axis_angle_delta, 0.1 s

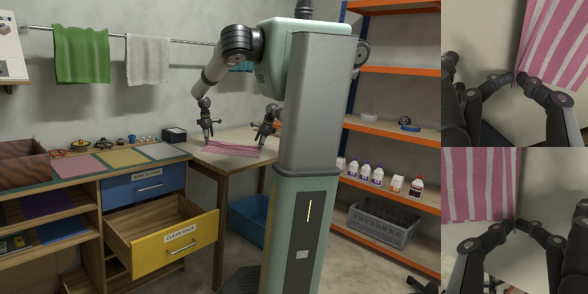R 576 -95 798, 19 15 -97, 94 -30 14, 0, tips 0 -10 145, 23 86 142, 0 8 146, -23 90 139. L 705 199 804, 12 -14 -98, -95 28 -16, 1, tips 0 11 144, 23 -78 145, 0 -8 145, -23 -78 145. Base. Camera -994 540 1286, 93 -23 -29, -23 -97 6

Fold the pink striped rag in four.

right position: 0.6 -0.4 -0.5; rotation: -0.04 1.00 0.02 0.4; gripper: 0.0; thumb: 0.0 0.7 -0.3; index: 0.0 0.4 -0.3; middle: 0.0 -1.1 -0.5; ring: 0.0 0.0 0.0
left position: 0.1 -0.4 -1.1; rotation: 0.41 0.88 -0.25 1.4; gripper: 0.0; thumb: 0.0 -0.5 -0.2; index: 0.0 -0.1 0.0; middle: 0.0 0.7 -0.3; ring: 0.0 0.0 0.0
base: 0.0 0.0 0.0
